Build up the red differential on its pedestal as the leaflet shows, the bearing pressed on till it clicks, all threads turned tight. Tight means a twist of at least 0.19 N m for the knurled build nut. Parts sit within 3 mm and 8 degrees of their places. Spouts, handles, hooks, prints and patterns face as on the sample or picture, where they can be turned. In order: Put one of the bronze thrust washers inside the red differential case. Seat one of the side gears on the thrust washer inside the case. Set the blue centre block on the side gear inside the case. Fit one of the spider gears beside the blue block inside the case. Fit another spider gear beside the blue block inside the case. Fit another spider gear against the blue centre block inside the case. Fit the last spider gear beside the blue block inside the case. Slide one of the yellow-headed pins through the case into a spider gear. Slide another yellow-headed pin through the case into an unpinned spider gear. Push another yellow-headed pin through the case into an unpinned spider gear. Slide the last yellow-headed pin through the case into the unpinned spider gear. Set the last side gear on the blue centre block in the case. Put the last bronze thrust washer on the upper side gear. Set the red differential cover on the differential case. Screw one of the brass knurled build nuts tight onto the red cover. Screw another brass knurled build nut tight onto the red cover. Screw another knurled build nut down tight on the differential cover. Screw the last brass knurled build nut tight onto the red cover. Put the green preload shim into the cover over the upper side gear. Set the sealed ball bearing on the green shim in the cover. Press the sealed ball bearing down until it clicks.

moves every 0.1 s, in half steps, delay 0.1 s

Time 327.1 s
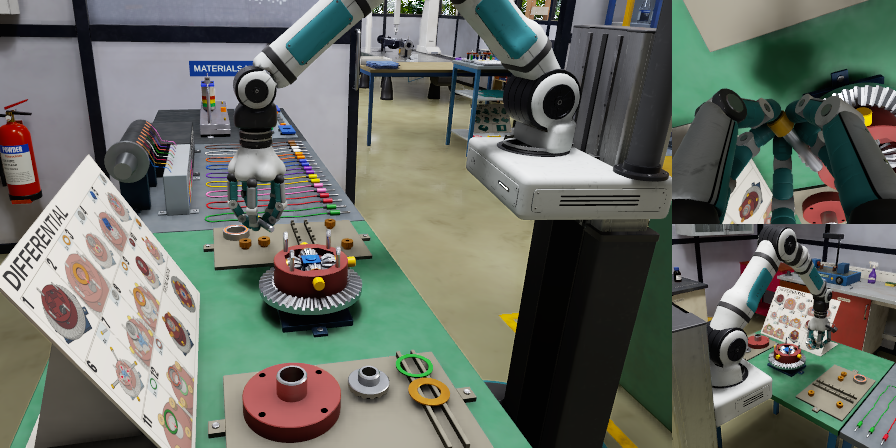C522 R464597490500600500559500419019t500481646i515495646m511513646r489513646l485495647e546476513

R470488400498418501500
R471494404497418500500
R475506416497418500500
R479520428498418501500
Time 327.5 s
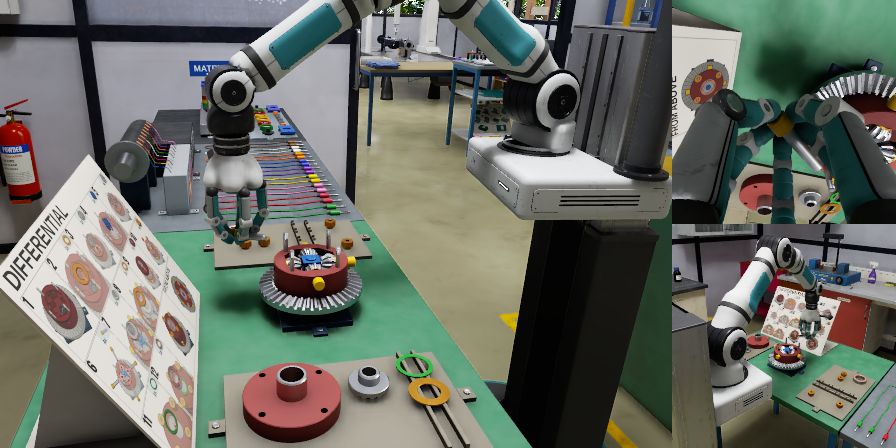C522 R457596469500600500594500467019t500481646i515495646m511513646r489513646l485495647e542484503

R488544457498426501500
R498558484500440500500t500506497m492497496r508498497l510497495
R514548502498462501500
R523524508498480501500
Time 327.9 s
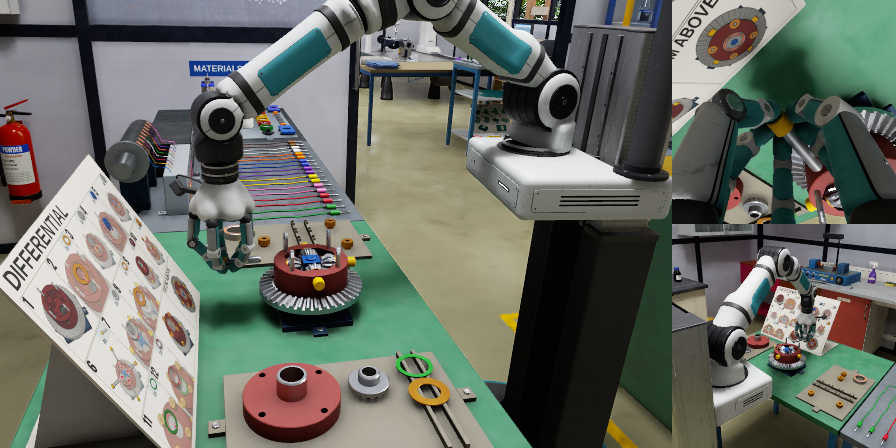C522 R455606461501600501599499516019t500481646i515495646m511513646r489513646l485495646e537493497

R520506507
hold
hold
hold
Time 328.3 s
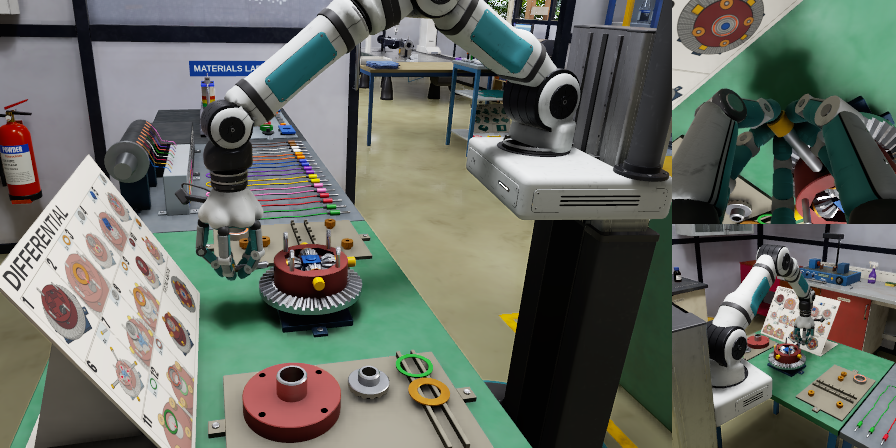C522 R458608461500600500598500521019t500481646i515495646m511513646r489513646l485495646e538492497

R508498504499500508500
R515500506496500515500
R519498506497500512500
R515498506498500507500
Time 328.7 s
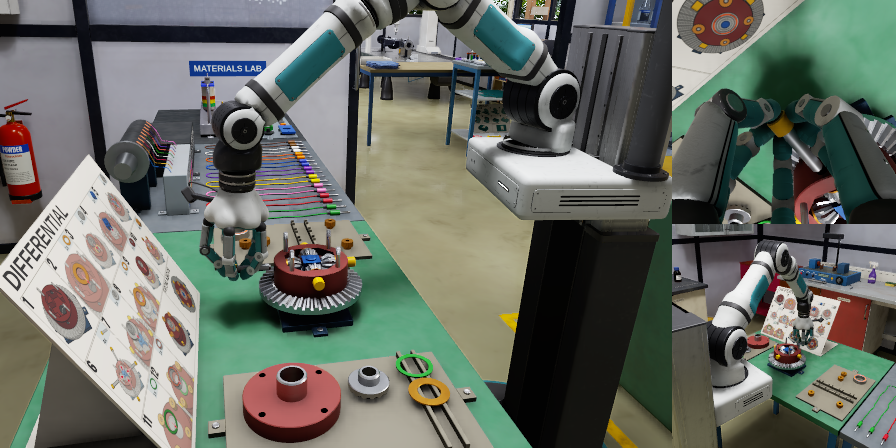C522 R459608462494600498598507521019t500481646i515495646m511513646r489513646l485495646e540489498

R514498505
R518500507
R520498507
R523496508t500505498i493499497m494497497r505498498l507498497
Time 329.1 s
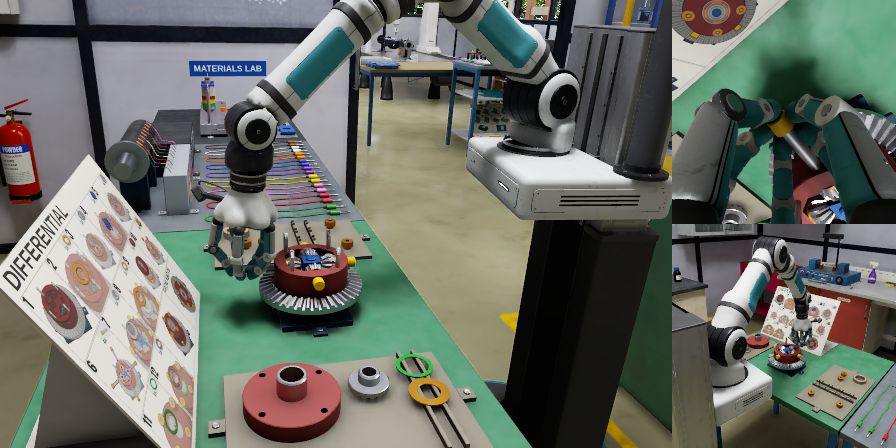C522 R462609463492600498597509521019t500481646i515495646m511513646r489513646l485495646e542485498

R522496506t500502499i497499499m498499499r502500499l502499499
R519498506t500499500i501500500m500501500r500501500l499500500
R512498503m500501500r500501500
R507496502500500497500t500499500i501499500m500501500r500501500
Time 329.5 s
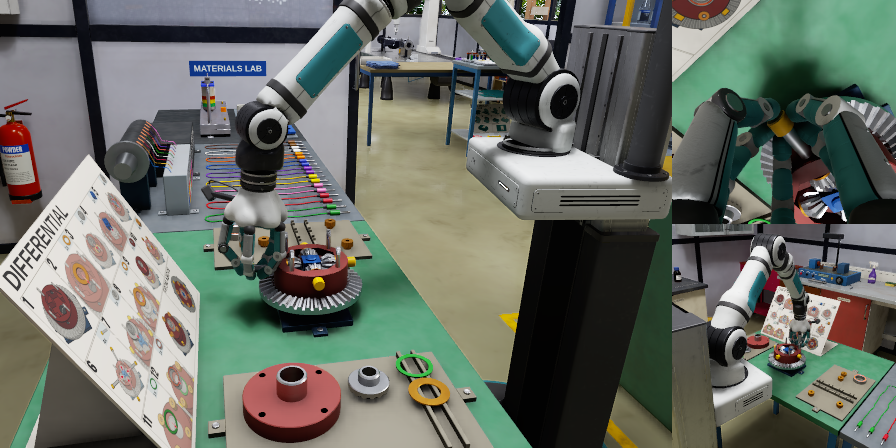C522 R466608463492600498597509521021t500480646i516496647m512513647r488513646l484495647e544483499

R501492502504500485500t500499500m500501500l499499500
R498488501506500471500t500498500i502499500m500503500r499503500
R497484502508500464500l499499500
R497484502508500461500t500500499
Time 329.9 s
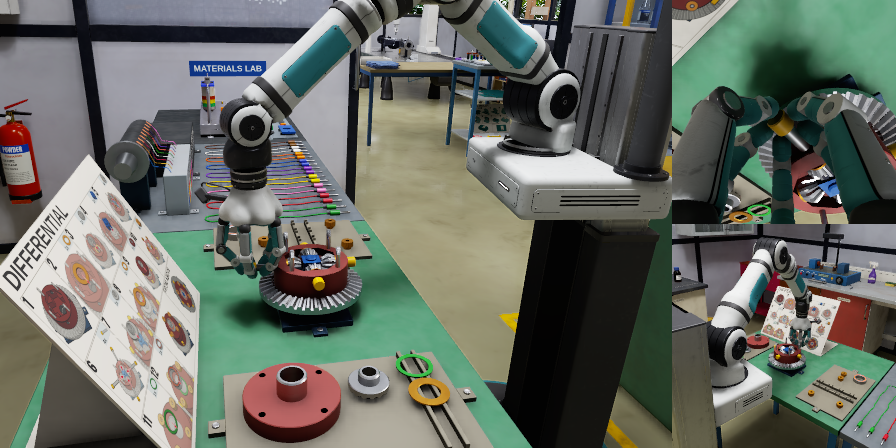C522 R467607463502600500598498521024t500479646i517495647m514514647r487515646l483495647e541486498

R500484500508500461500t500501500i502499500m500502500r500501500l498499500
R504486502508500464500i503499500l497499500
R514490505506500478500l497499500
R522496506501500492500
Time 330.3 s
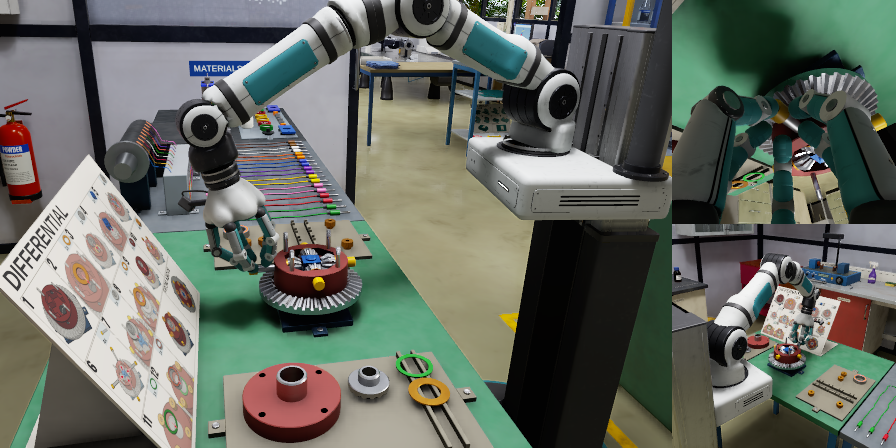C522 R467604464532595507592468520026t500479646i520494647m513517647r487516646l481494647e533500496

R528496507
R526498508
R523498508
R522500506
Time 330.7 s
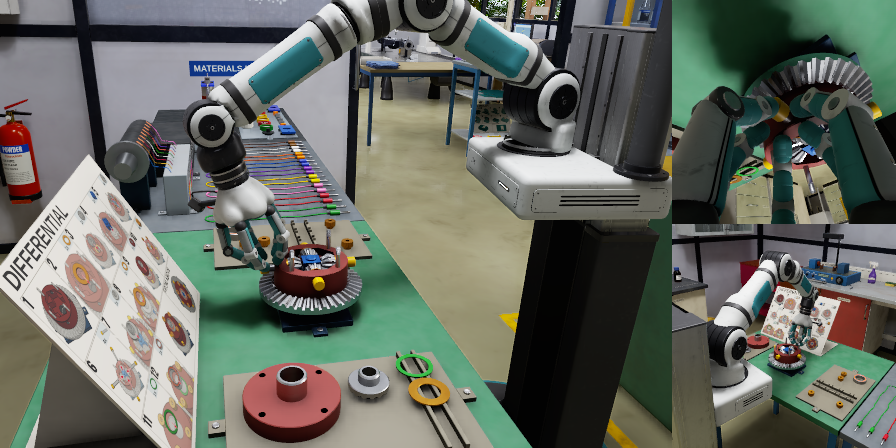C522 R472604465533594507592466520026t500479646i521493647m513517646r487516646l480493647e534497496

R515498504m501500500
hold
R502500503
hold
R502496503
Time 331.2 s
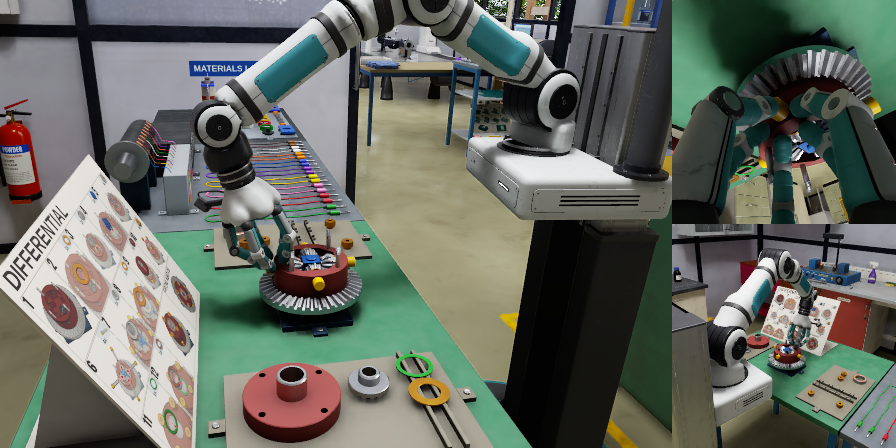C522 R474604465533594507592466520027t500478646i521493647m513517646r487516646l480493647e535495497

R498484501
R496466501
R497444500
R502430499500500503500t500498500i502499500m501502500r499502500l498499500
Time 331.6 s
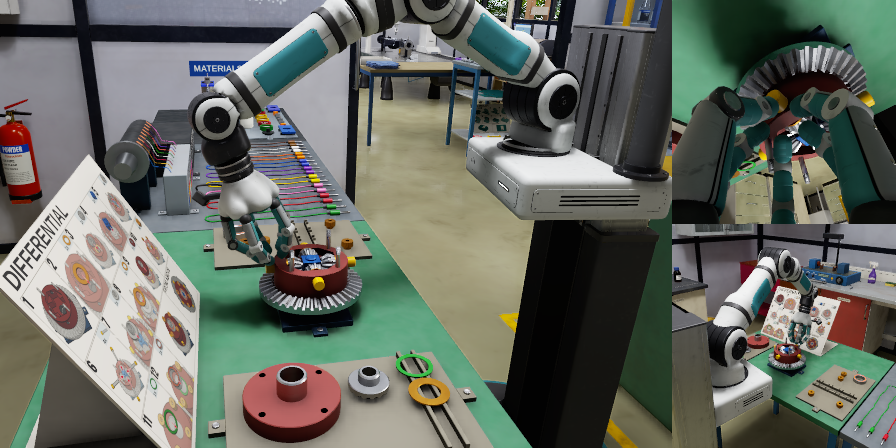C522 R474599465533594507592466520026t500479646i521493647m513516646r487516646l480493647e536494497

R513426488499500508500t500494500i505498500m503505500r497505500l495498500
R526432471497500512500t500493501i506498500m503506501r497507501l493498500
R545464446497500512500t500495500
R558502427497500512500m501503500l497499500
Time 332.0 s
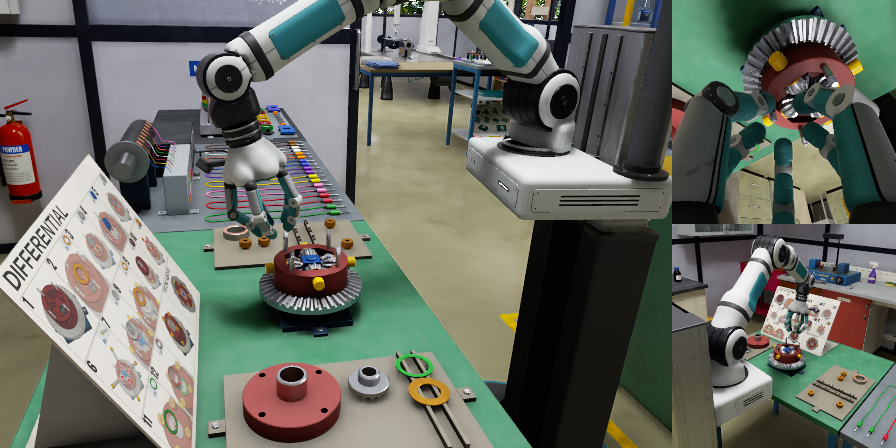C522 R476587462528596506594472520035t500474646i525492647m516520646r485520646l476492647e543485498

R563528418497500512500t500499500r499501500
R563534418497500512500
R563536420497500512500
R562540423497500512500
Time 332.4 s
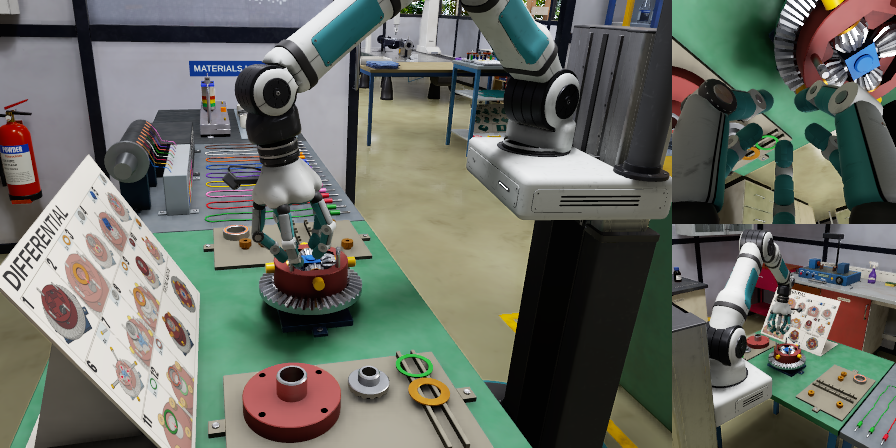C522 R490591442518598504596482521041t500471647i527491647m517523646r483523647l473491647e551480492

R561542424496500511500
R560542423497500510500
R561540422497500510500
R561542422497500512500
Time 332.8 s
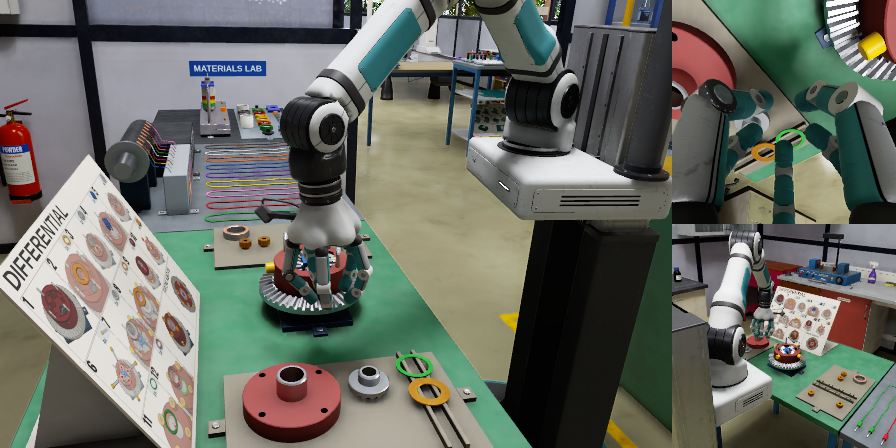C522 R502601425510599503597490521041t500471647i527491647m517523646r483523647l473491647e557481483

R558544427497500512500
R550548437496500511500
R535544456496502508500
R520536480496502505500
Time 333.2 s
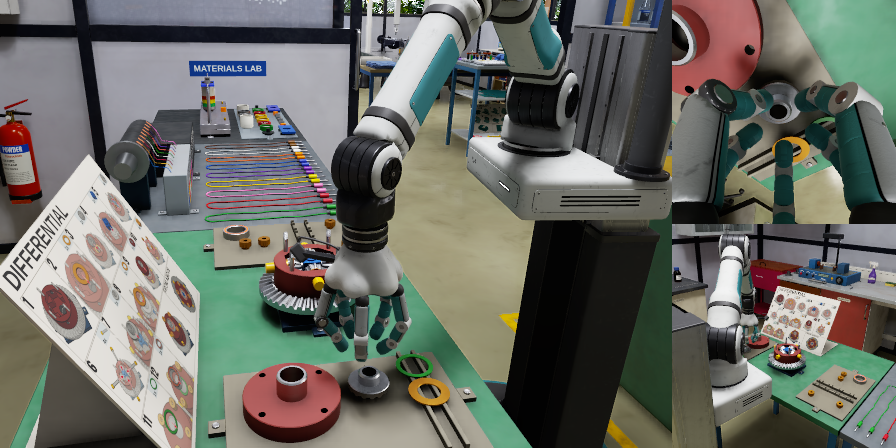C522 R513611410502600501598498521041t500471647i527491647m517523646r483523647l473491647e561485474

R508518494498500504500
hold
hold
R501498502
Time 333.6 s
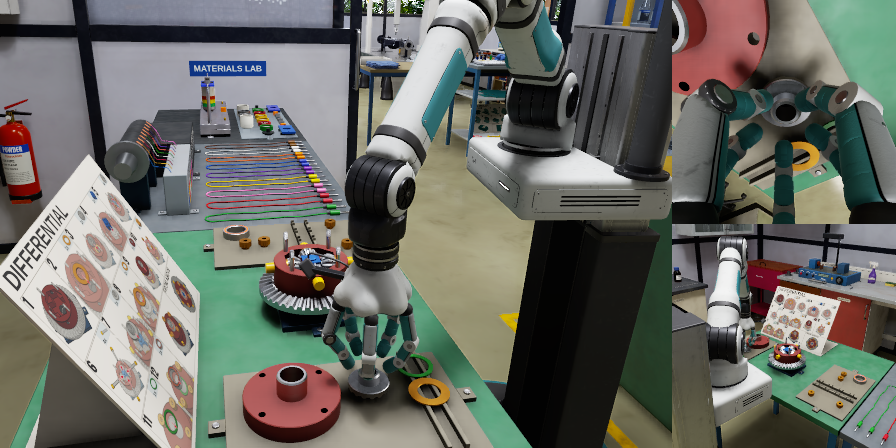C522 R514615408500600500598500521041t500471647i527491647m517523646r483523647l473491647e562487471

R501500502
R502510503
R504520505
R504526505
R501524502499500498500
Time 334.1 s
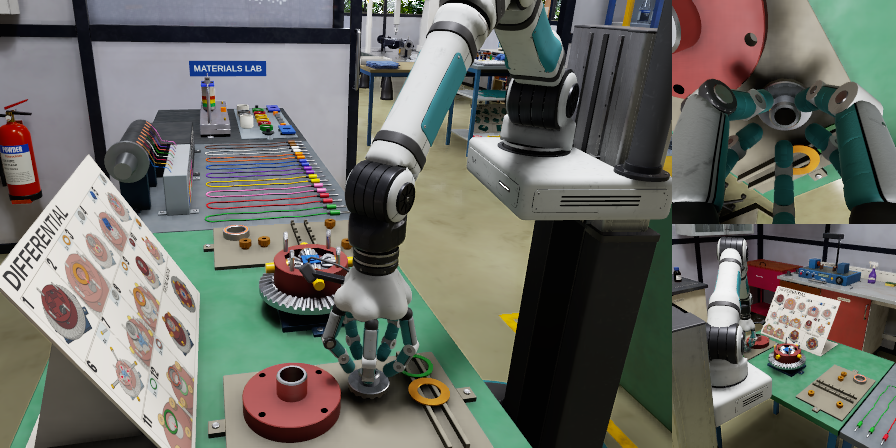C522 R514617409500600500598500521041t500471647i527491647m517523646r483523647l473491647e562488470

R501514502
R501502502500500500500
R502496503
hold
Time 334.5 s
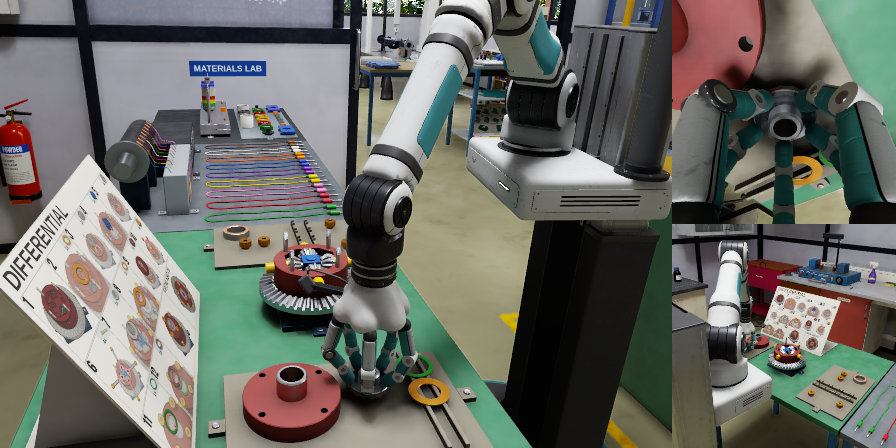C522 R514621409500600500598500521041t500471647i527491647m517523646r483523647l473491647e561490469

hold
Rt500502500i498501500m500499500r501499500l502501500
Rt500505500i495502500m498497500r503496500l505502500
Rt500505500i495502500
Rt500505500i494502500m497497500r503496500l505502500
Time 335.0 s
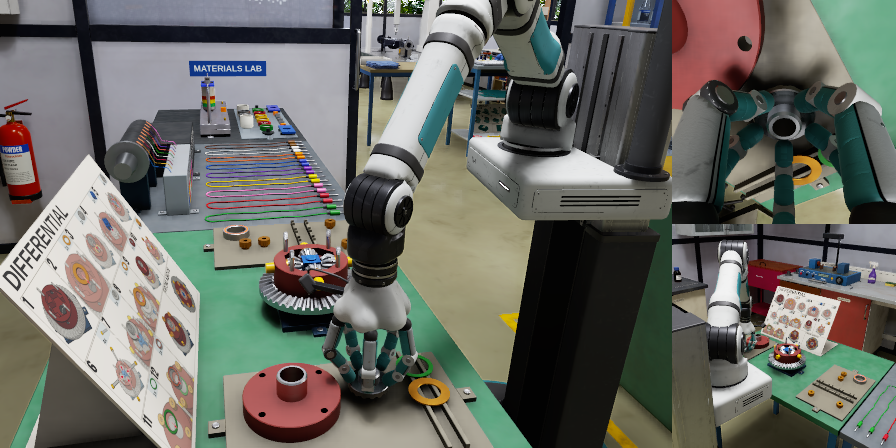C522 R514621409500600500598500521038t500473647i526492647m516522646r484522647l474492647e561490469

Rt500505500i494501500m497496500r503496500l505502500
Rt500505500i494501500r503496500l505502500
Rt500501500i499500499m497496500r501499500l505502500
Rt500502499i496501498m500499500r502498499l502500499
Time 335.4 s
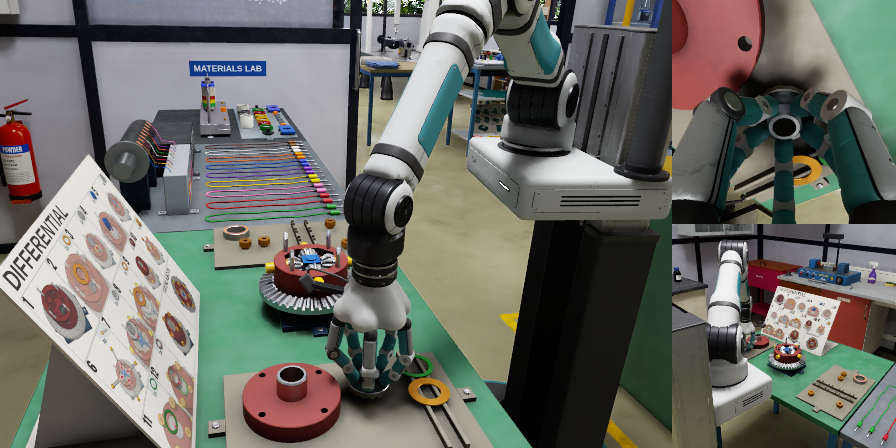C522 R514621409500600500598500521029t500479647i521494648m513519647r487518647l479494647e561490469

Rt500507496i489503494m496494496r506492495l509502495
Rt500512494i483505491m492488492r510486491l515505491
Rt500515493i479506489m489485490r512483489l519506489
R501490502t500514493
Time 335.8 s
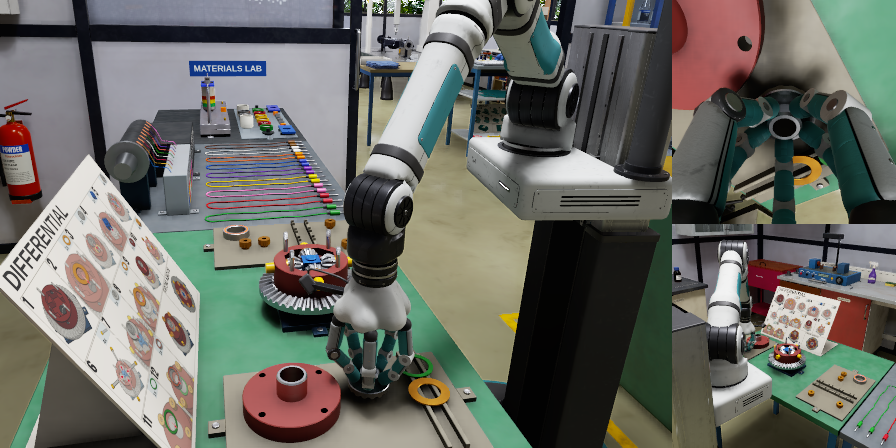C522 R514621409500600500598500521026t500480646i520494647m513517646r487517647l481494646e561490469

R501482502
R501472502
R501460502r512485490
R500436503500506500500
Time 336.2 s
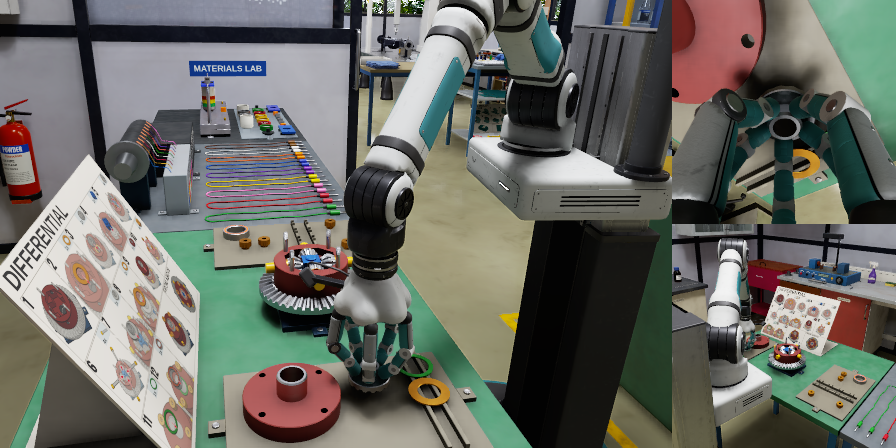C522 R514617409500600500598500521025t500480647i520494647m513517646r487517647l481494646e561489470

R499416508500512500500
R489414536500516500500
R476426565500518500500
R469440586500518500500
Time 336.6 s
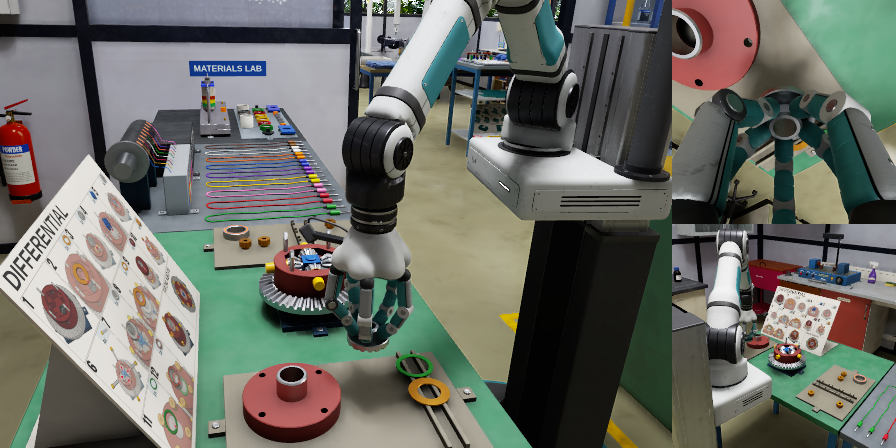C522 R513602413500600500599500512025t500480647i520494647m513517646r488517647l481494646e565480476

R467452592500516500500
R465460596500516500500
R463464598502516499500
R464468599502516499500
